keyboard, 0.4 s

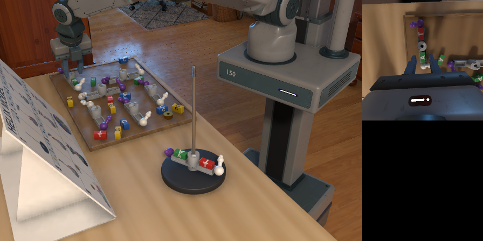R -348 532 1138, -16 95 26, 85 0 52, 33. Camera 598, -1 54 84, 100 1 0

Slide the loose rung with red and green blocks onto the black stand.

> f33 w1 e1
